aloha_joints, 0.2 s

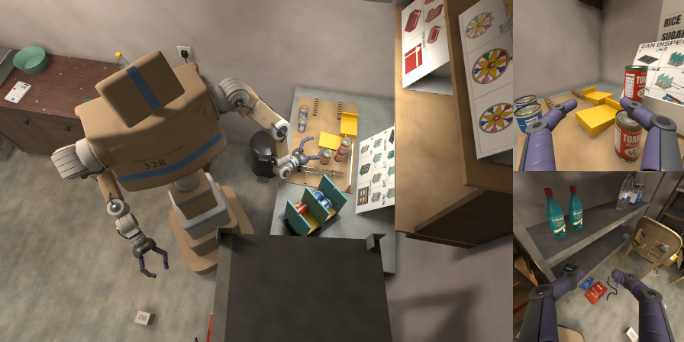R joints -35 0 2 112 -9 -19 85, 330 -254 990, 85 12 -52, 17 -98 5, 40, tips 0 -29 146, 0 28 147. L joints 10 38 -79 46 12 -101 -118, 111 655 960, -19 98 0, 98 19 1, 64, tips 0 41 146, 0 -40 146. Torso joints 741. Base. Camera 687 28 2306, -39 19 -90, 46 89 -1
[0.174, 0.655, -1.387, 0.805, 0.211, -1.769, -2.060, 0.51, 0.000, 0.041, 0.146, 0.000, -0.040, 0.146, -0.604, -0.002, 0.030, 1.954, -0.152, -0.326, 1.483, 0.31, 0.000, -0.029, 0.146, 0.000, 0.028, 0.147, 0.741, 0.000, 0.000, 0.000]

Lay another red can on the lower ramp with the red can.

[0.175, 0.654, -1.384, 0.800, 0.210, -1.765, -2.061, 0.51, 0.000, 0.041, 0.146, 0.000, -0.040, 0.146, -0.602, -0.004, 0.028, 1.953, -0.150, -0.328, 1.479, 0.32, 0.000, -0.028, 0.146, 0.000, 0.028, 0.146, 0.741, 0.024, 0.029, -0.026]
